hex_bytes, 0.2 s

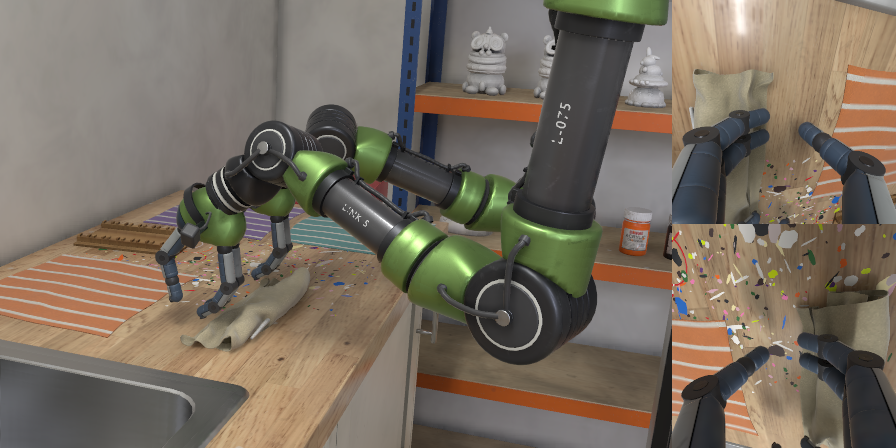R -116 375 1116, -23 97 7, 93 24 -29, 28, tips 0 -23 145, 12 22 146, -12 22 147. L -170 374 956, -23 97 7, -93 -24 28, 28, tips 0 23 146, 12 -22 146, -12 -22 147. Base. Camera 1330, 1 27 96, 100 -5 0

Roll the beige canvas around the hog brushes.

7F981A86982F803802C768008008008008008008008008007FE7E88727DC805804C64800800800800800800800800800800800800
